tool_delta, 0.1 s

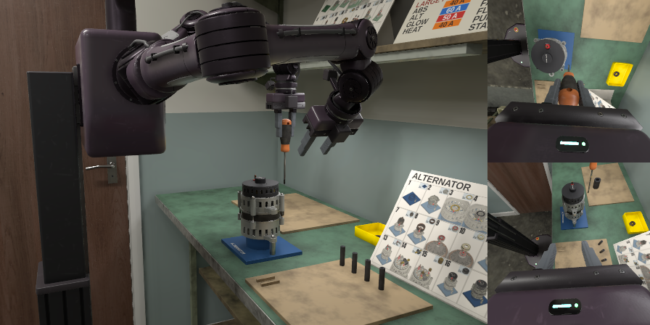R 159 128 920, -28 71 65, 92 0 40, 50. L 127 126 1258, 0 100 0, 91 0 41, 31. Base. Camera 494, 0 17 99, 100 0 0

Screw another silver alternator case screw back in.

R500500500 L481488503500500445492 B500500500
